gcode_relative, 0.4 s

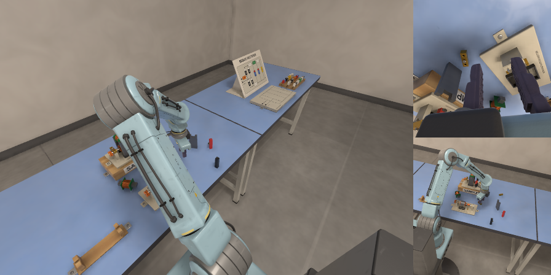R 478 -250 881, 0 0 -100, -93 36 0, 34. Base. Camera -4 121 1458, 50 -57 -65, -75 -66 0

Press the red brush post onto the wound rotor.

G91 G1 X3.3 Y-89.9 Z-1.7 A-0.1 B-0.1 C-13.7 S33.8
